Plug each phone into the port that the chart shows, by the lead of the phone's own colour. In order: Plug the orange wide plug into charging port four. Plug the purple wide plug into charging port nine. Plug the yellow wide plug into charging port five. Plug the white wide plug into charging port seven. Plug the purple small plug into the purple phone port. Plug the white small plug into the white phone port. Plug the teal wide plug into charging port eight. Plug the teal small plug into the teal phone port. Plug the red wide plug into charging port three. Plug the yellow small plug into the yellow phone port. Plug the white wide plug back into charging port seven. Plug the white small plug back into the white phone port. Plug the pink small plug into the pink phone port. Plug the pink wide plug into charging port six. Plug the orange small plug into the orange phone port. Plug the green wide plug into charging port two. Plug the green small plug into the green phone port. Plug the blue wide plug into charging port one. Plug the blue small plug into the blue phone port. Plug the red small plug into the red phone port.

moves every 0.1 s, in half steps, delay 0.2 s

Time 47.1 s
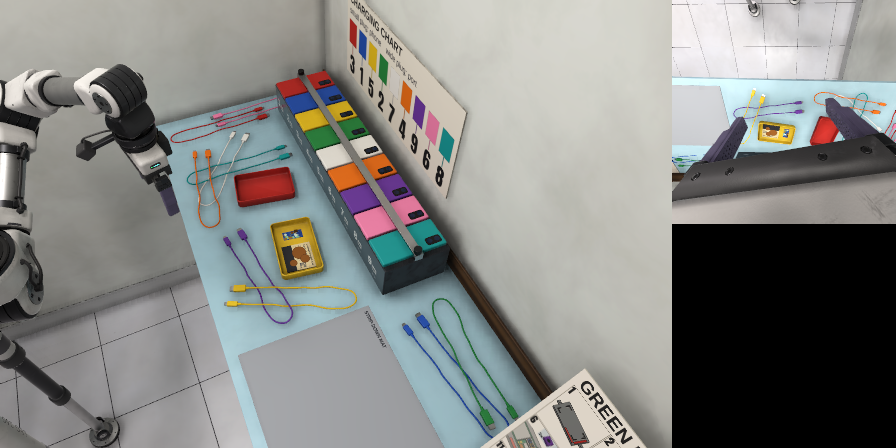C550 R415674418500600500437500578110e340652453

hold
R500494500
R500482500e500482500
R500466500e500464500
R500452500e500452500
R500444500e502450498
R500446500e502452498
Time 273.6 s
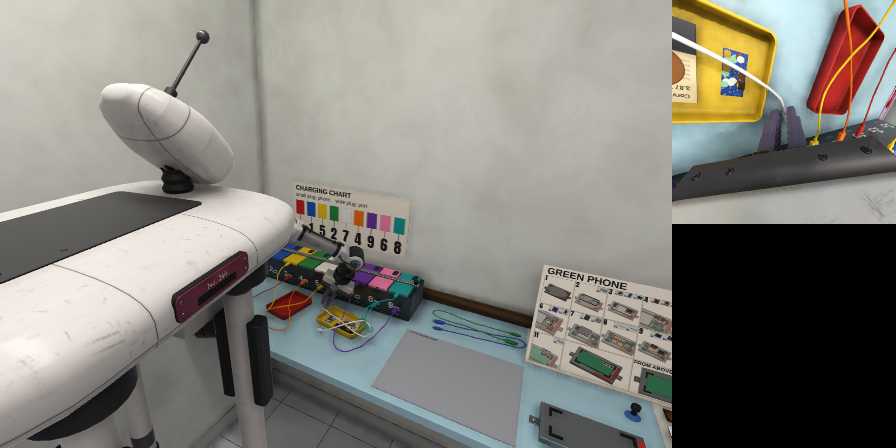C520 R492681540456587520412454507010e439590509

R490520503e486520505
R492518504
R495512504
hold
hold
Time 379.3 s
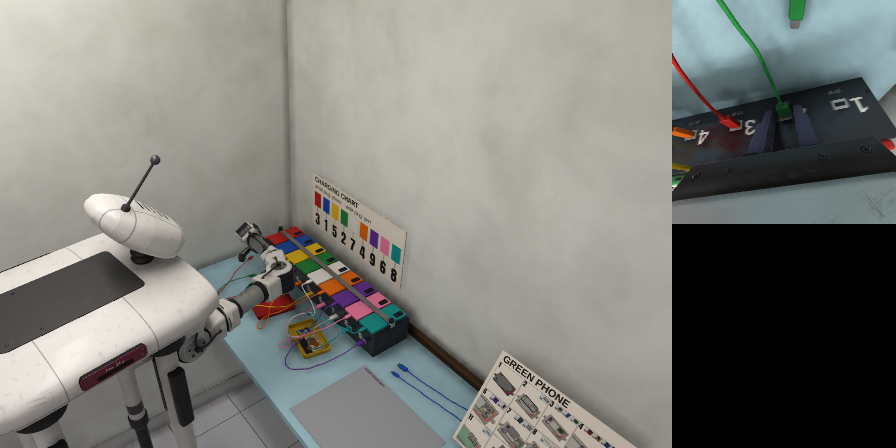C532 R444812679544584533441499581027e458754578

R465466490497498503500
R442468492494494509500e487478509
R423474496489490512500
R410484497486488515500
R408500496486488517500
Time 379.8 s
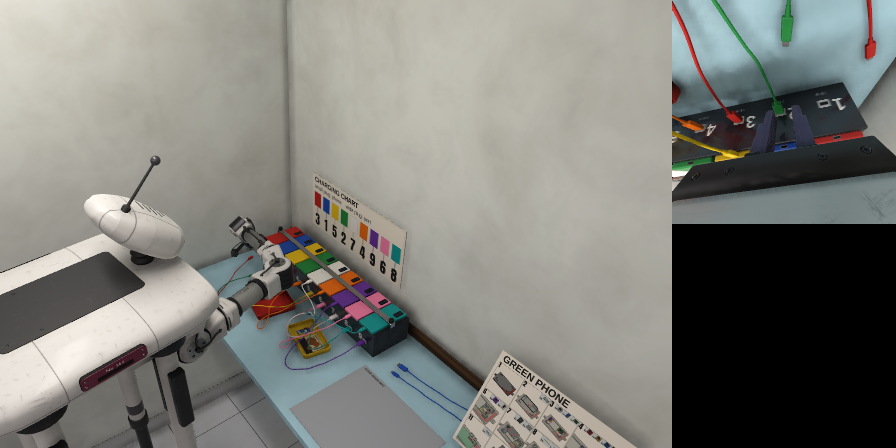C532 R435806677540586531439500579023e457751579

R419516495486488515500
R438524493491490512500
R458522494494492509500
R483512496
R494504499
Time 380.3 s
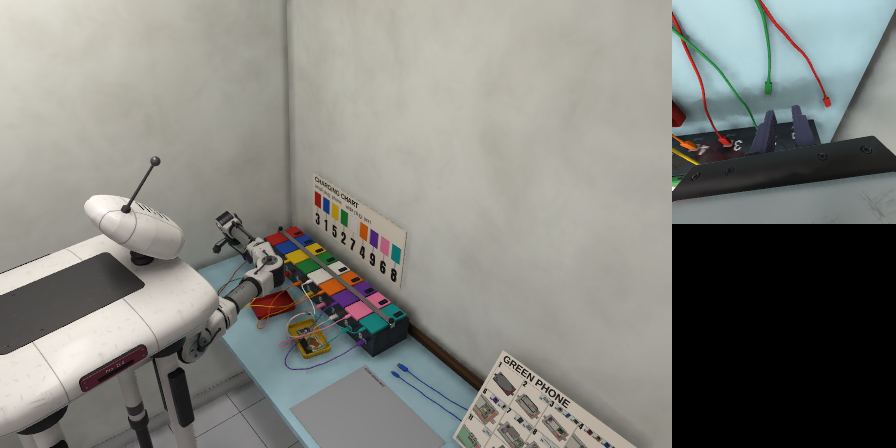C532 R415808675526593525431500572023e449753584

R500502500
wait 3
R502506499500506500500e497494503
R505514495498514500500
R508518494498520501500
R510522492498522501500
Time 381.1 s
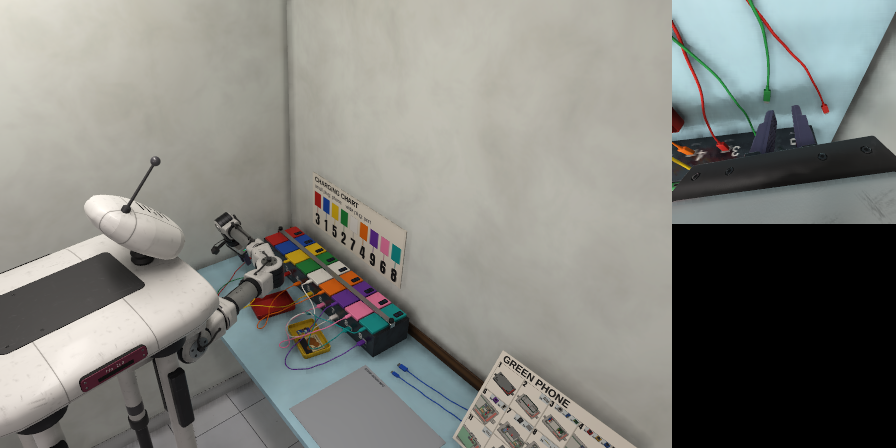C532 R414809675525594524431500572023e449754585

R512522493500522502500
R512522493500522502500
R512522493500522502500
R512522493498522501500
R512522493498522501500
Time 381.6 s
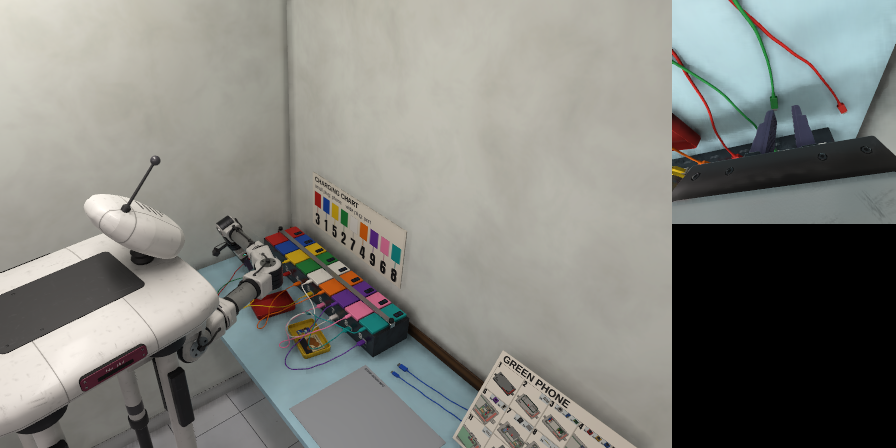C532 R417815673528595517448500585023e447757586

R510522492500520502500
R505524495500512500500
R503526497500506500500e498508501
R500518500
hold
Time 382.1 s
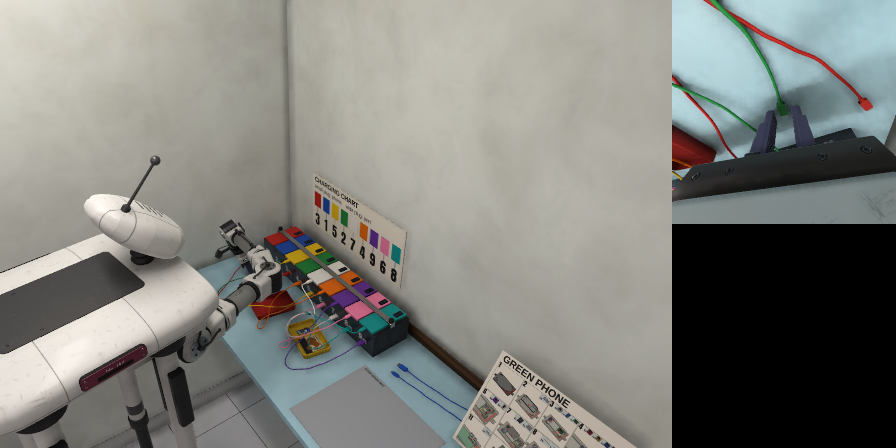C532 R419820671529595512461500592023e447760586

hold
R500502500500500500477
hold
hold
hold
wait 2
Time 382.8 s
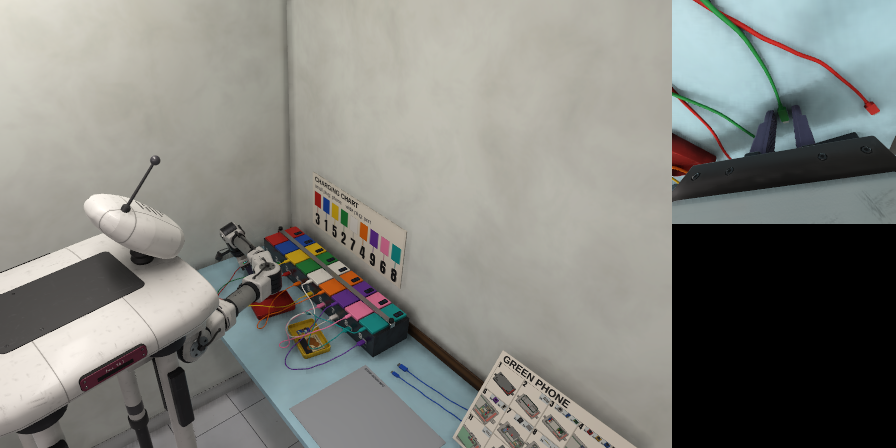C532 R419822671529595512462500593021e447761586

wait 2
R500482498
R500458498500498500500
R509428496500496500500
R518414492500492500500e524452487
R529402491500488500500e529446480
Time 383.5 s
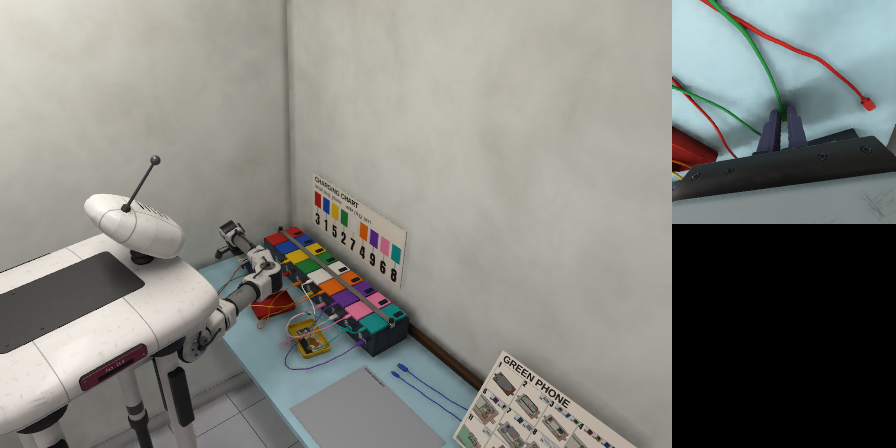C532 R419819671529595512462500592011e447759586

R536400486500486500500e533444475
R551416469500486500500
R567438452500484500500
R579458439498484500500
R582472433498484500500e572488425
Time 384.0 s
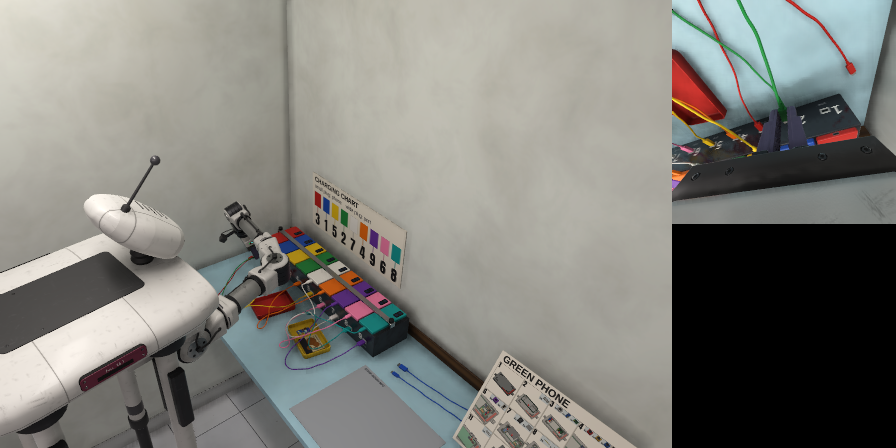C532 R427795667528595516452499588011e456747580

R578486434500488500500e566492423
R574496440500490502500e560502422
R569510445e547508433
R566522450e540514438
R560536465e531522448
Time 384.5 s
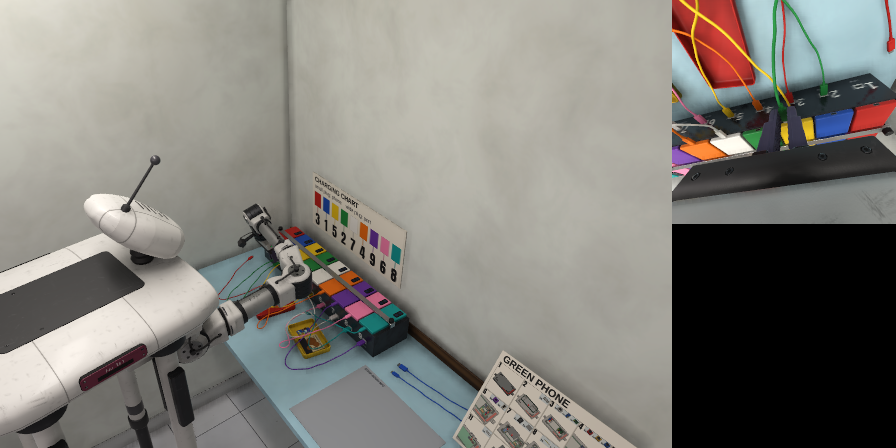C532 R447789651525595519441500581011e474745560

R554542480e522522462
R545536501
R536520513
R519506513
hold
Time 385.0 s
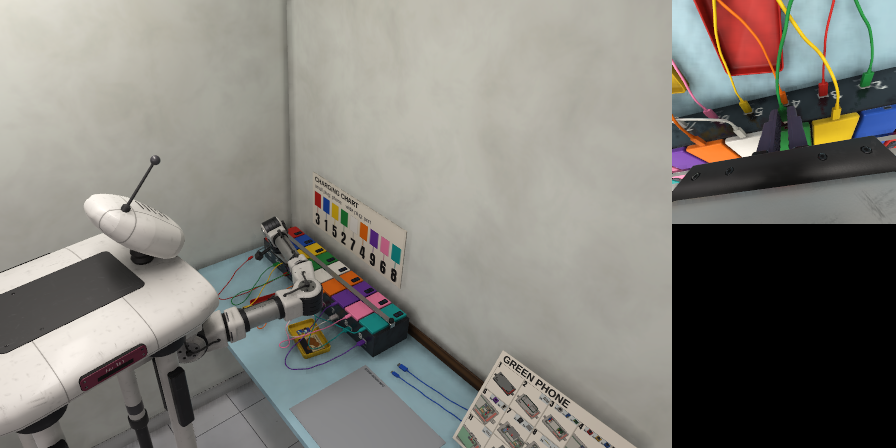C532 R462797644525595518441500581011e481749549

hold
hold
hold
R503502503
R507502504
R509502506498498500500
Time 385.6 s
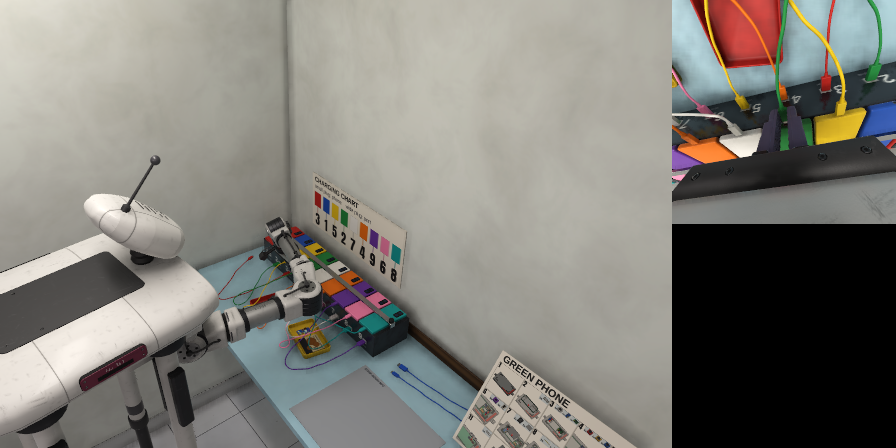C532 R465798646525595518441500581011e480750550

R509500506
R510500509500500500500
R512500509
R516500510
R518500512
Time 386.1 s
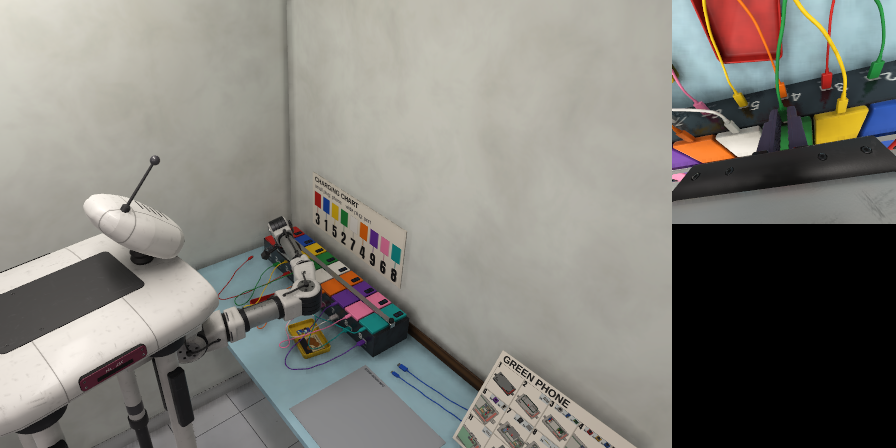C532 R466798647524595517441501580011e480750551

R514500512
R510500509
R505500505
R500500500
hold
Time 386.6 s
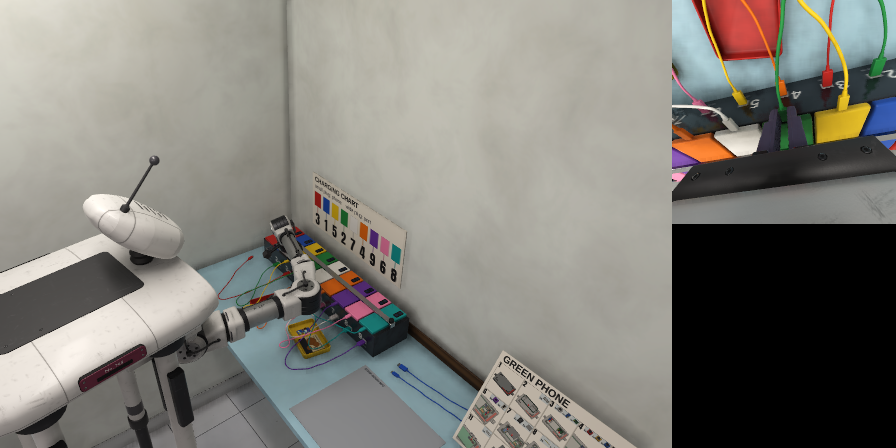C532 R467798647524596516441501580011e479750551

R500500500
hold
hold
R500500500500500500514
R500500500500500500512
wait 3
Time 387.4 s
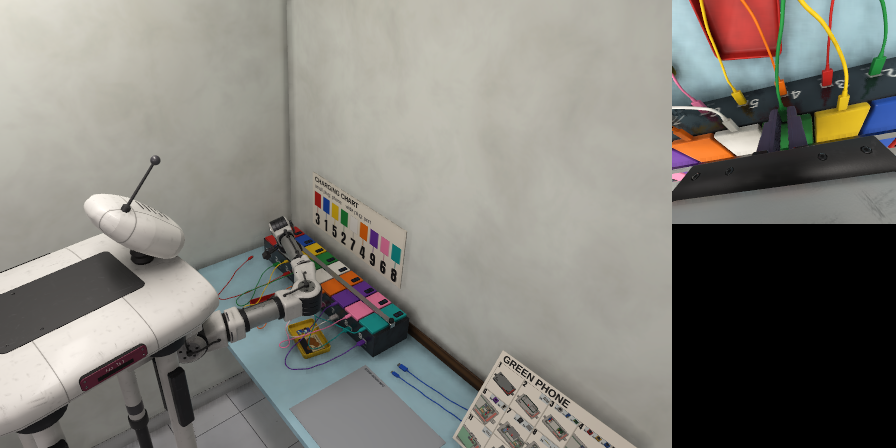C532 R467798647525595518441500581011e480751551

hold
R497490497
R492472492e500482498
R497454477500498500507e510474478
R512444451500494500500e520470453
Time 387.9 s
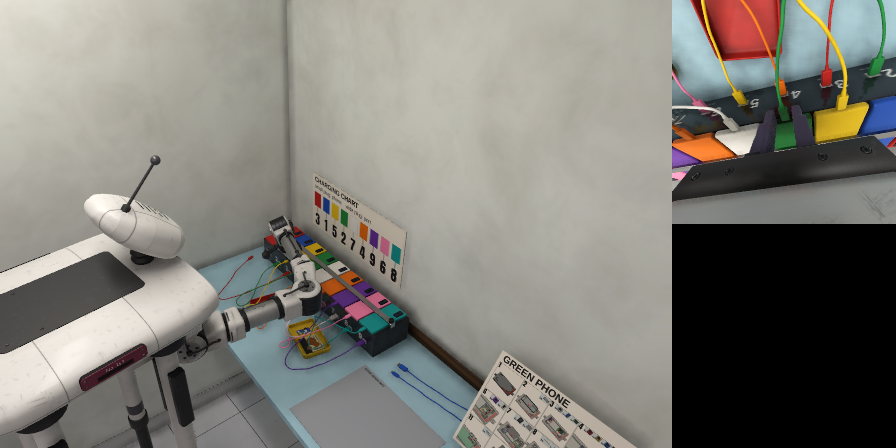C532 R467797647525595518441500580023e480750551

R532444426500490500500e531478421
R548454411500484500500e535484399
R562468406502478499500e534498387
R571484404502472499500e527508379
R575494405500468498500e520516377
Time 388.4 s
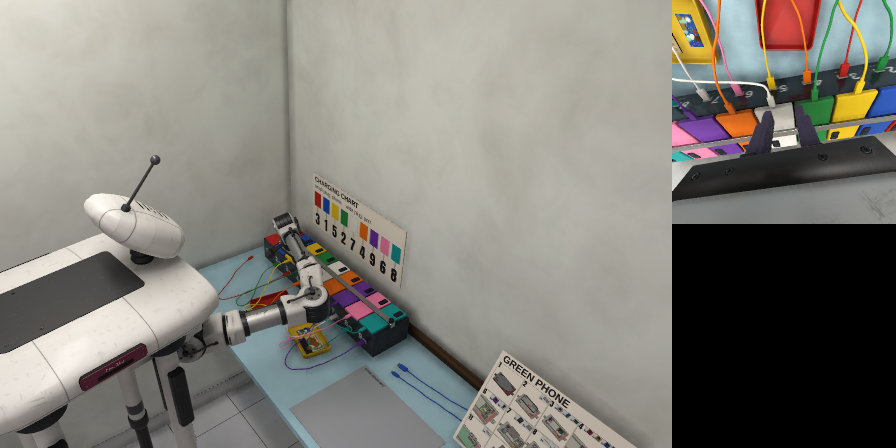C532 R474784631524595521434500575030e486744536

R576498405500468500500e510522381
R576498407500468500500e503528385
R576498405502468499500e495530386
R576498405502466499500e488528396
R576500405500466498500e483526401
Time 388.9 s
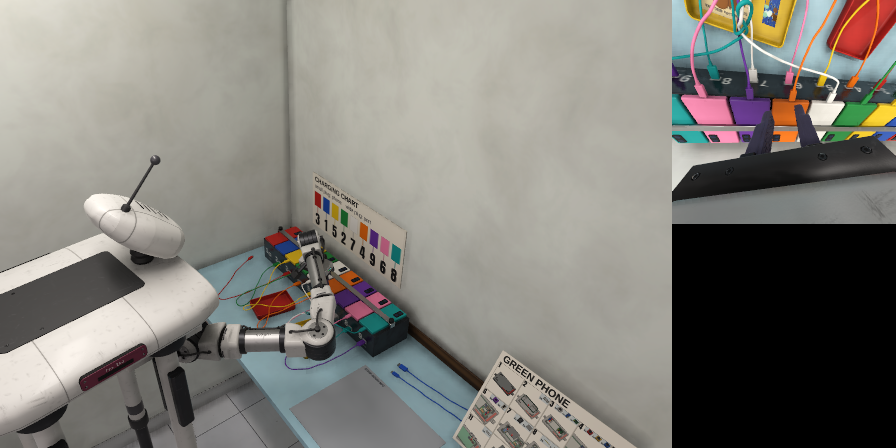C532 R493783606518594528415500553030e490749505

R576498407500466498500e480520415
R576500407500468498500
R576500407502468500500
R576500405502468500500
R580502406500466498500e482514456
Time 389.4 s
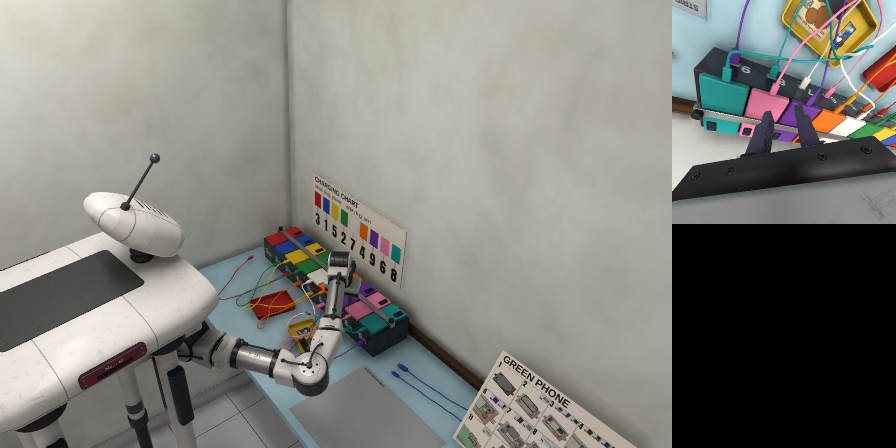C532 R515782579508594534403500523030e485757478

R581506411500462498500e487508470
R583516421502458499500e495510488
R583528438504456499500e504510509
R584542450504452499500e513508530
R586550461502450499500
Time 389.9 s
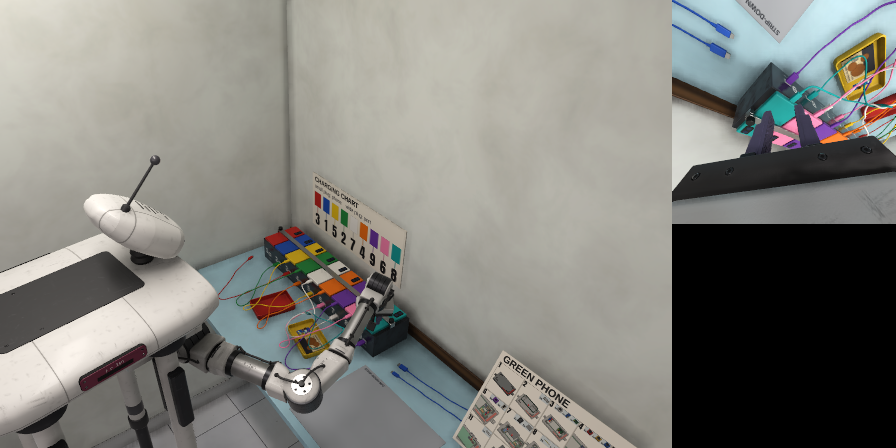C532 R533784560497593537400500492030e482760471

R584560469502450500500
R580566474502452500500
R566574481502460500500
R545582492500472498500
R527580500499484498500
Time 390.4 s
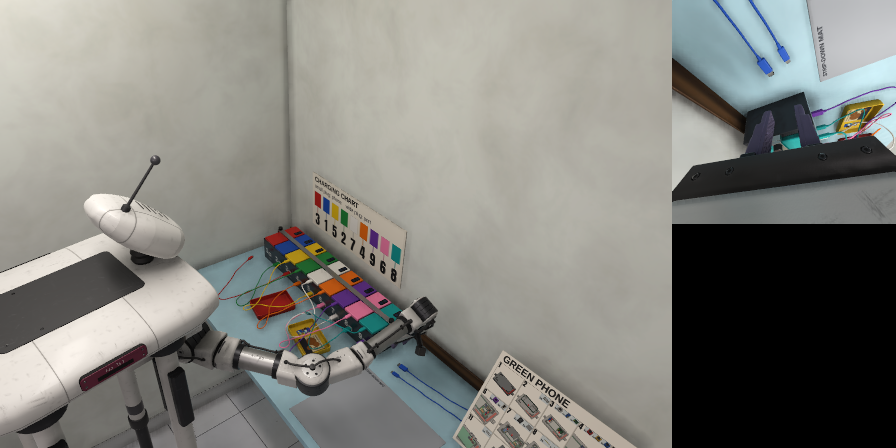C532 R555798550479591536413500451030e487761486

R516564502499492498500
R510540502499496498500
hold
hold
hold
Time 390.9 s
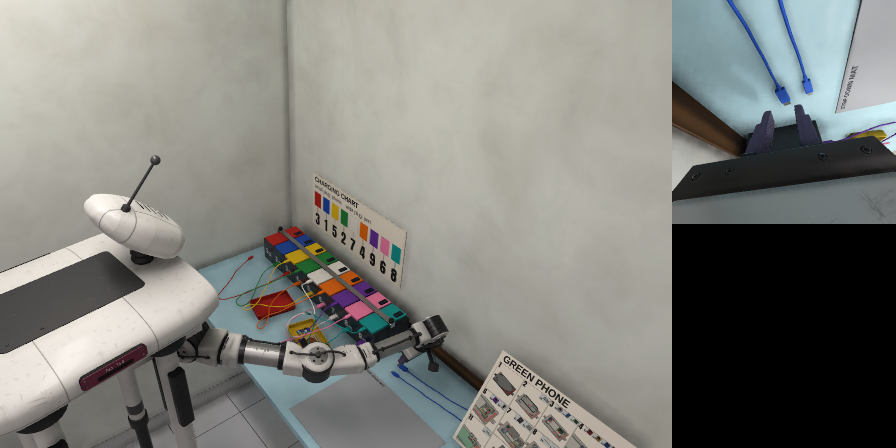C532 R560814550476591534419500441030e489765499

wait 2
R498512501
R495524503
R493532502
R496530501500498500500e499508498
R496528499
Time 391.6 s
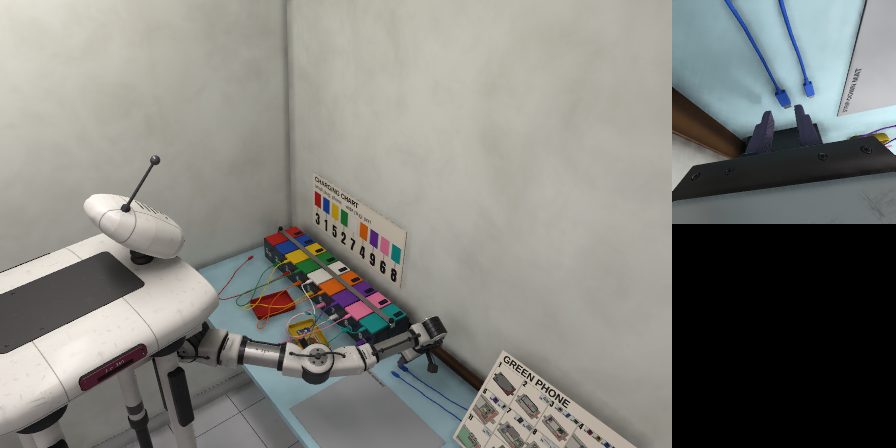C532 R560816550476591533419500442030e489766499

R500522500
R500514500
hold
R500500500500500500470
hold
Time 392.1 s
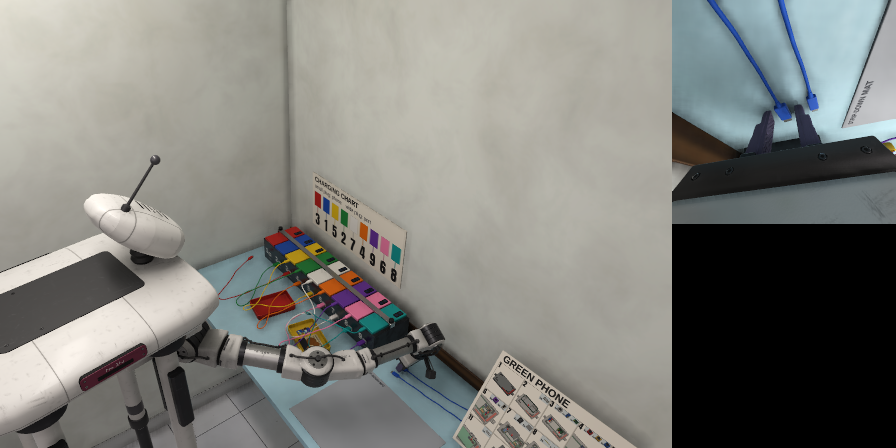C532 R559822551476591533419500441030e488769499

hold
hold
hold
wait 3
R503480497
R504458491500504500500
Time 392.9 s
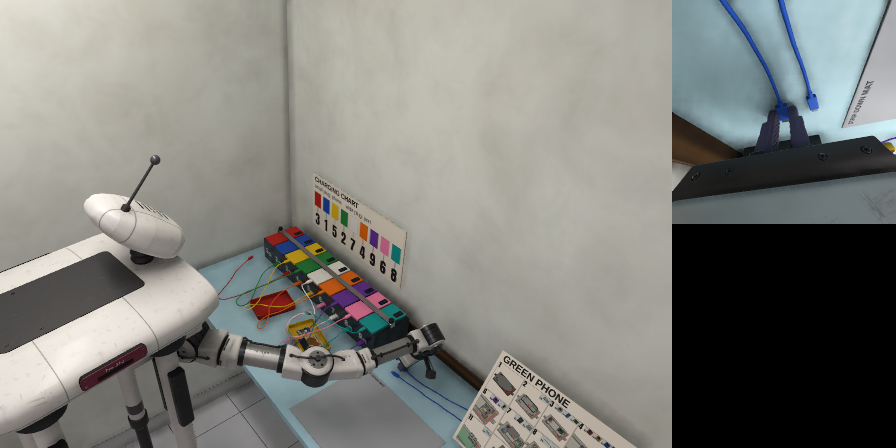C532 R559822551476591533419500441015e488769499

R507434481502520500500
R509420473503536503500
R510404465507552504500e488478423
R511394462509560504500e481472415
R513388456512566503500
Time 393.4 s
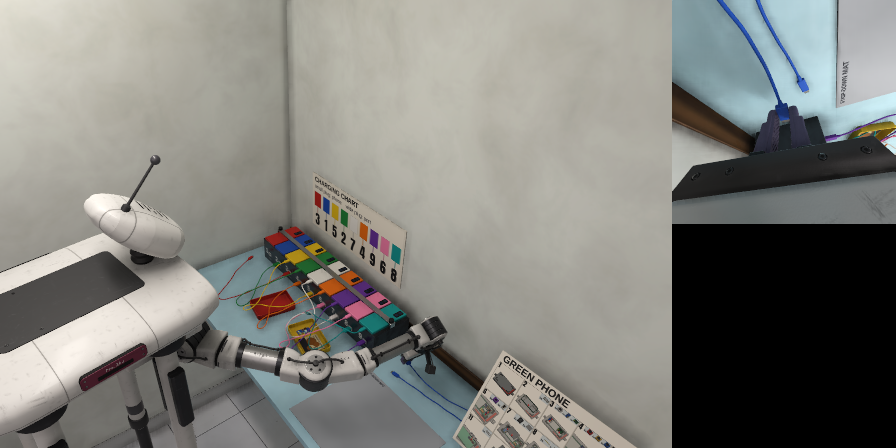C532 R561808546481591538410500456016e488765492

R517384457514566501500
R520386460516564502500
R521388464516560500500e476468445
R520398470517552498500e477468451
R516408477515544496500
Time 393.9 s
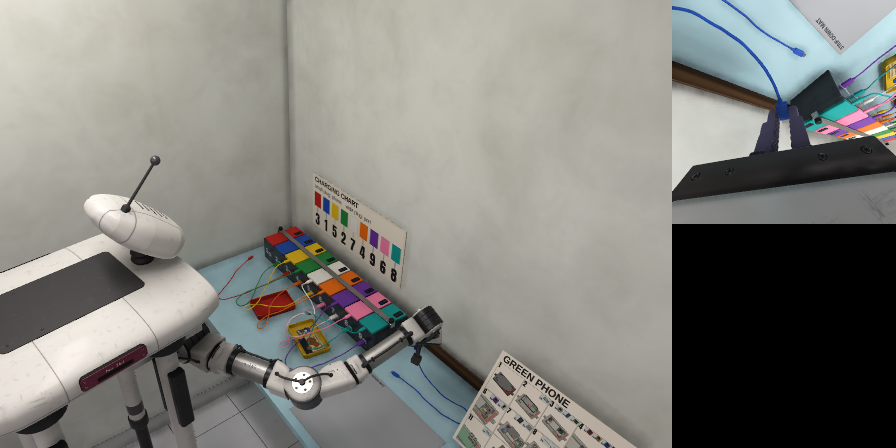C532 R565779536506585552401500512015e482759472

R512420486514538495500
R507424496512532495500
R502428500512528495500e488478481
R501424504512528495500e488472483
R501412506512530493500e486462482
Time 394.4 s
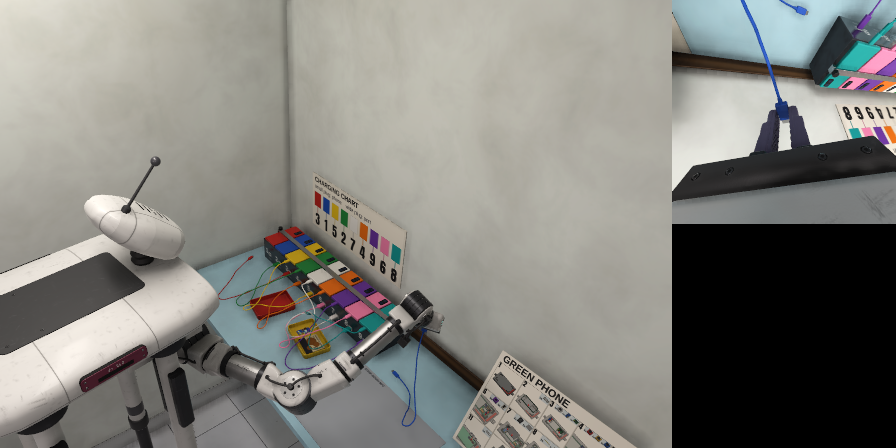C532 R568757531529578555411500546015e478752463

R498400508513534491500
R498386508513536487500
R498374508514538485500e487442495
R496366509514538485500e489428503
R493362511514536485500e487422509
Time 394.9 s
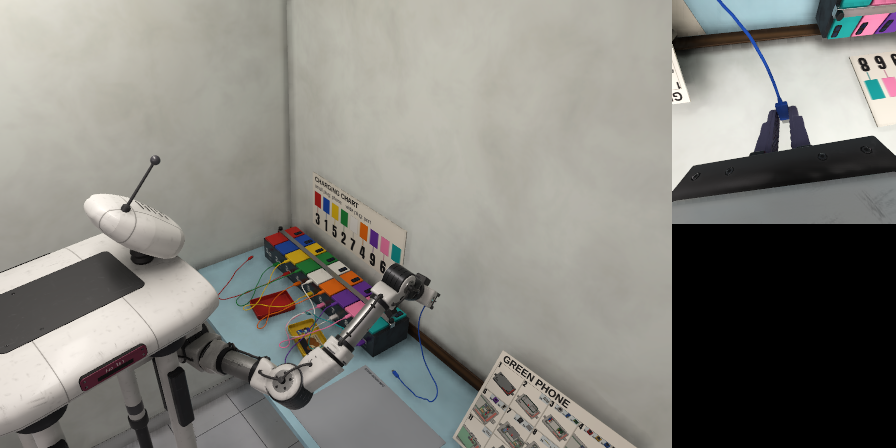C532 R567728533554567551431500573015e474739459

R490360516512530482500e488420518
R489360520511526482500e489418528
R484362523508522483500e488422534
R479362526508520483500e495434544
R470370530508516483500e513460557
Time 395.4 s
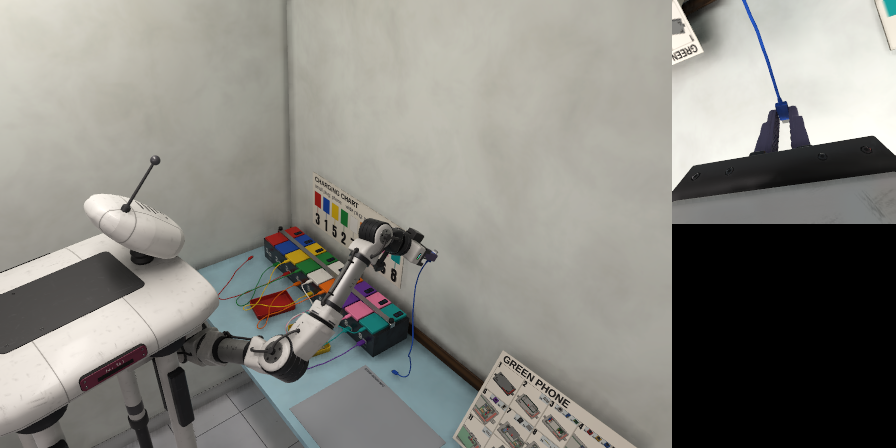C532 R565696537573554541451500587015e471723463

R464380537508512485500e519476564
R455394541505506487500e516476561
R446404545503500488500e511476556
R439416549505496489500e512480554
R435426554504494491500e509482556
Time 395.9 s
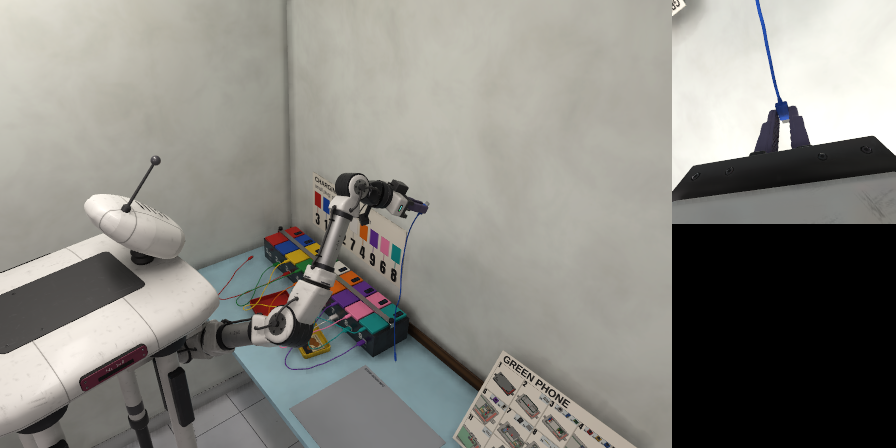C532 R553662547583542536460500592015e474710480

R428434559504492493500e508484560
R421438563502490492500e500478551
R414448568504488493500e493474539
R406460574503486495500e490474533
R398474580503482497500e492478533
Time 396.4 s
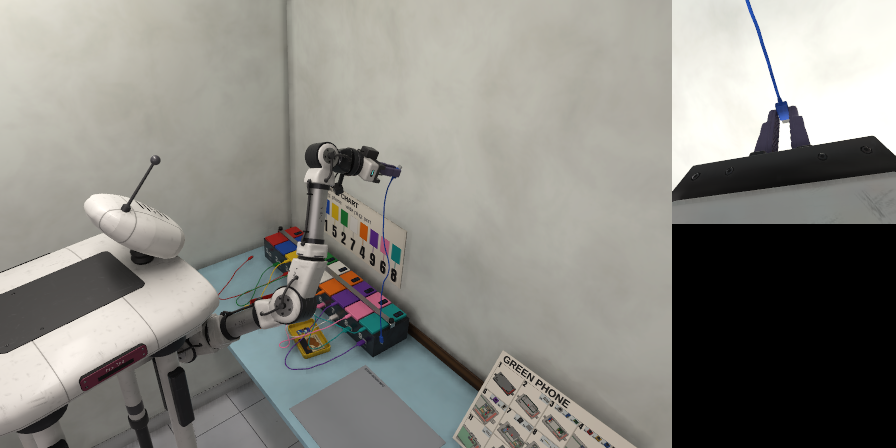C532 R536647561583535543454500589015e475706491

R392484587500480498500e493480535
R391492591500480498500e493482539
R389496592500480500500e491482545
R392500595500478500500e498492567
R394500598500478500500e498492578
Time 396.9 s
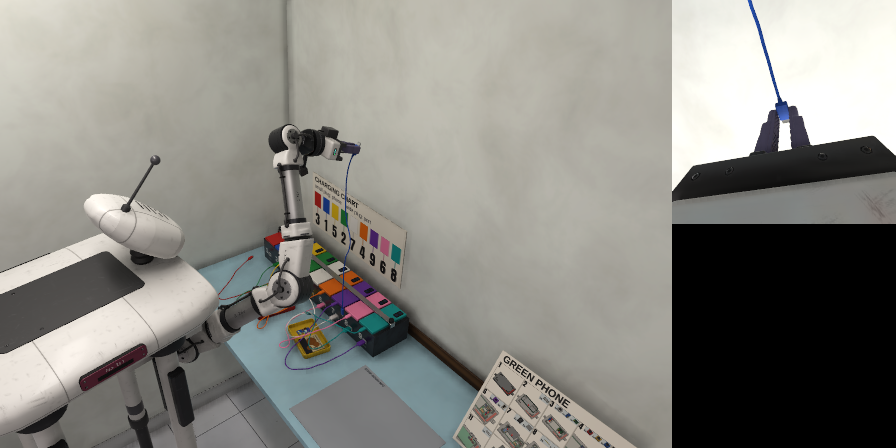C532 R509642582577532556441500581015e473700500

R397504601500480500500e491490578
R397504601500482500500e484490583
R399506603500484500500e481496596
R402508606500484502500e476500605
R408510609500484502500e468502607
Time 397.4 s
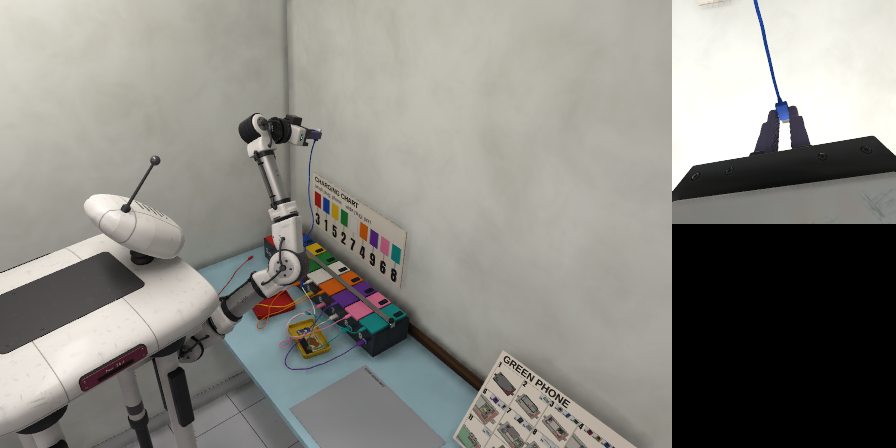C532 R482642607566532568428500569015e471698519

R410510610498484500500e460504604
R410512610498484500500e453504600
R411514612498486501500e446502594
R417520612498488501500e443508591
R423524607498490501500e435524599
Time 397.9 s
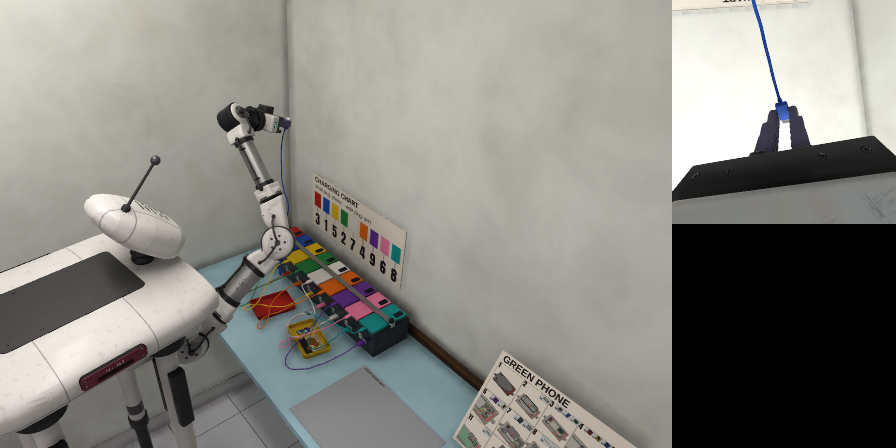C532 R456645638554535576419500558015e458698550

R430534600498492501500e436532594
R438542596497496503500
R446544586498500501500e444522561
R450546578496500501500e445524557
R454546571495500503500
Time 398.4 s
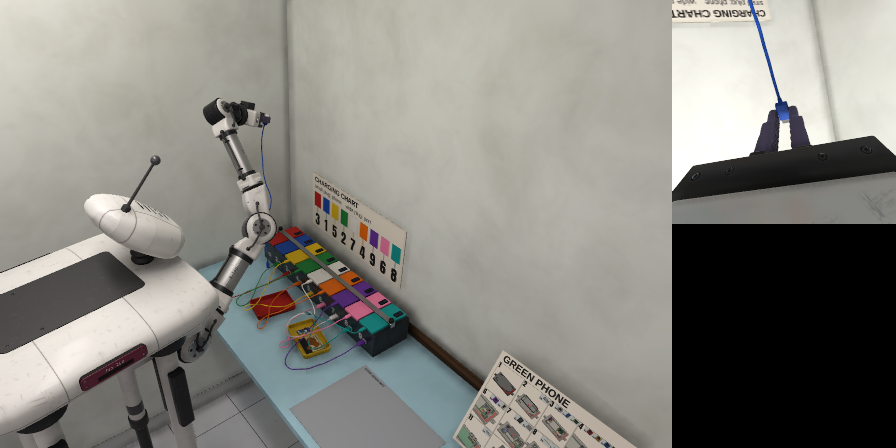C532 R440653661550538578416500554015e445702568

R460542564
R466536554498500501500
R473534545498500501500
R477534536497502503500
R483536529497504503500
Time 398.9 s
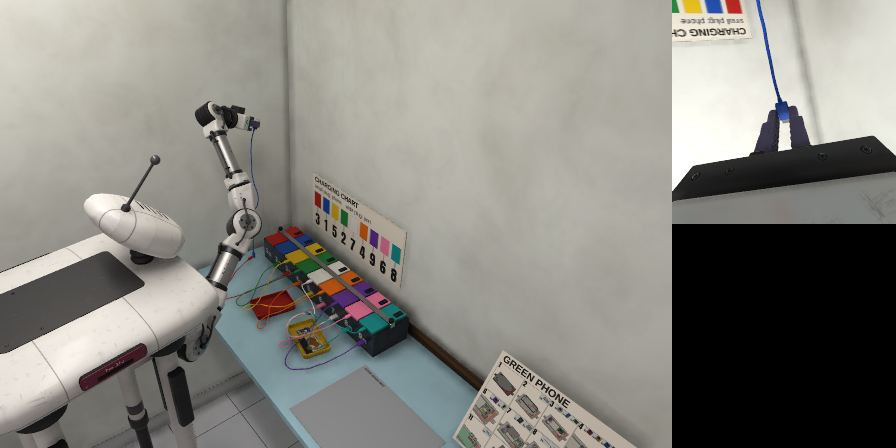C532 R430664678549541577416500554015e432707579

R489534520496504501500
R494532515498504501500
R496526509498504501500
R498520508498504501500
R499510504
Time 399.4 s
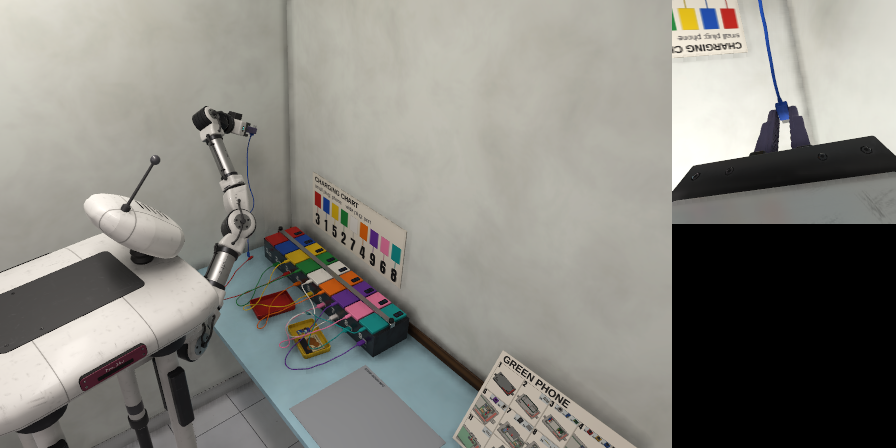C532 R427672684551544574418500557015e427710583

hold
hold
hold
hold
hold
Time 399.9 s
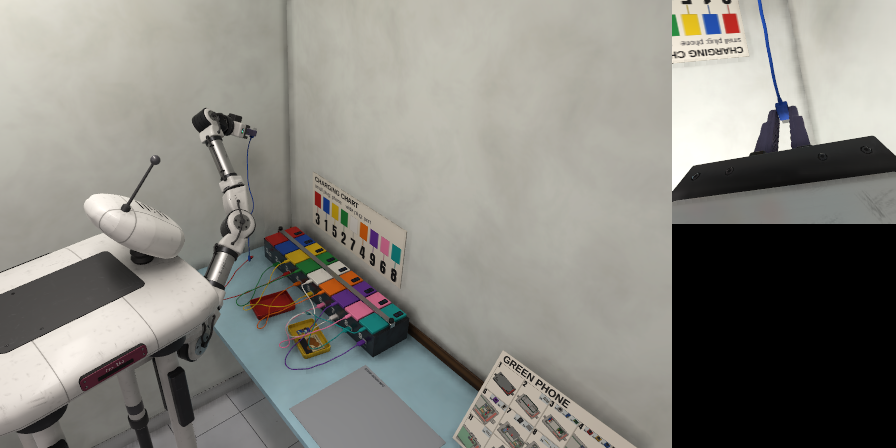C532 R426674685552545573419500558015e426711584

hold
hold
hold
hold
hold
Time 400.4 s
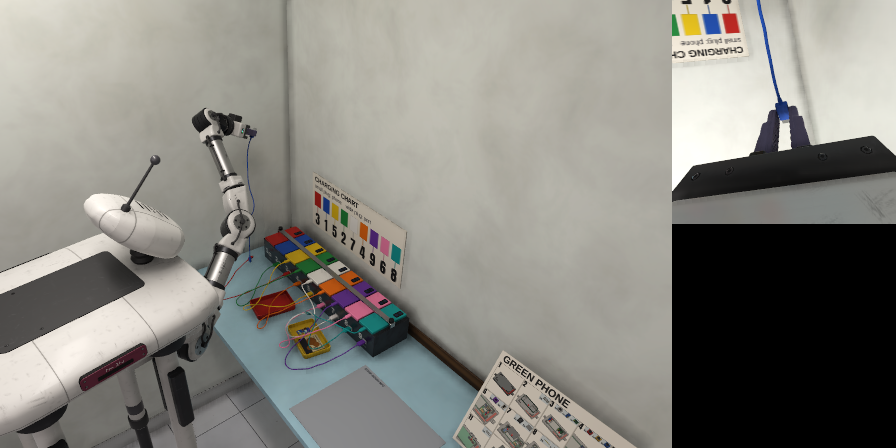C532 R426674685552545573418500558015e426711584

hold
hold
hold
hold
hold
